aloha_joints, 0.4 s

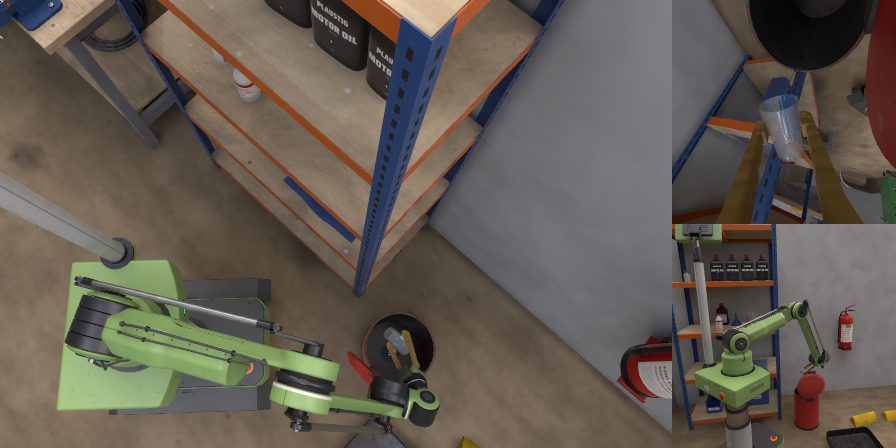R joints 16 73 153 44 109 37, 762 -33 562, -14 72 -68, -75 -53 -41, 46. Torso joints 186. Camera 575 -111 2213, 0 27 -96, 100 -3 -1
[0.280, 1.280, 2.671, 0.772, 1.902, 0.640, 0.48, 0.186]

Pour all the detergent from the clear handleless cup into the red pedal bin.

[0.275, 1.297, 2.661, 0.781, 1.910, 0.834, 0.43, 0.186]
